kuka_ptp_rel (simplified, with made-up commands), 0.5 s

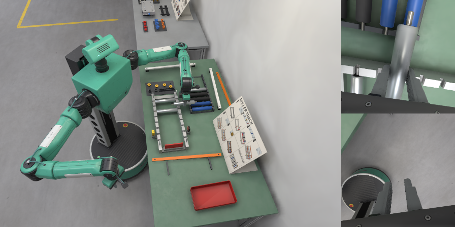R joints 95 80 -83 109 -86 100 -149, 489 -478 192, 0 0 -100, -2 -100 0, 22. L joints 81 57 -81 117 86 -93 97, 510 269 100, 0 0 -100, 62 -78 0, 29. Torso joints 605. Base. Camera 908 -717 1350, -28 54 -80, 87 49 3

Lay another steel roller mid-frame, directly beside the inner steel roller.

R: PTP_REL {A1 0.42, A2 -0.14, A3 0.28, A4 -0.12, A5 0.28, A6 0.63, A7 0.08}
L: PTP_REL {A1 1.82, A2 -11.23, A3 -1.12, A4 4.97, A5 0.86, A6 -1.53, A7 16.22}
L: GRIP(0.2)
SET_torso({t1 -4.8})
